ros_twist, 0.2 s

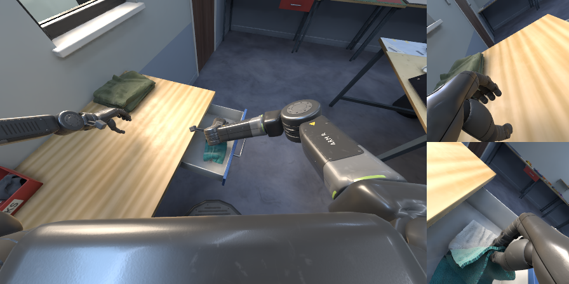R 529 -35 778, 20 -5 -98, 94 -27 21, 0, tips 12 37 125, 21 51 126, 5 52 126, -13 47 122, -27 49 109. L 496 407 888, 14 -16 -98, -96 20 -17, 52, tips 15 -13 124, 21 -80 125, 4 -80 125, -13 -80 121, -27 -83 109. Base. Head -1 58. Camera 65 1 1425, 52 -2 -85, -3 -100 0

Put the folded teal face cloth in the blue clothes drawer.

right_twist: {linear: {x: 0.013, y: -0.002, z: -0.038}, angular: {x: 0.00, y: 0.00, z: 0.00}}
right_gripper: {position: 0.000}
right_thumb: {thumb_x: 0.000, thumb_y: 0.000, thumb_z: 0.000}
right_index: {index_x: 0.000, index_y: 0.000, index_z: 0.000}
right_middle: {middle_x: 0.000, middle_y: 0.000, middle_z: 0.000}
right_ring: {ring_x: 0.000, ring_y: 0.000, ring_z: 0.000}
right_little: {little_x: 0.000, little_y: 0.000, little_z: 0.000}
left_twist: {linear: {x: 0.000, y: 0.000, z: 0.000}, angular: {x: 0.00, y: 0.00, z: 0.00}}
left_gripper: {position: 0.052}
left_thumb: {thumb_x: 0.000, thumb_y: 0.000, thumb_z: 0.000}
left_index: {index_x: 0.000, index_y: 0.000, index_z: 0.000}
left_middle: {middle_x: 0.000, middle_y: 0.000, middle_z: 0.000}
left_ring: {ring_x: 0.000, ring_y: 0.000, ring_z: 0.000}
left_little: {little_x: 0.000, little_y: 0.000, little_z: 0.000}
cmd_vel: {linear: {x: 0.000, y: 0.000}, angular: {z: 0.00}}
head: {pan: 0.00, tilt: 0.00}
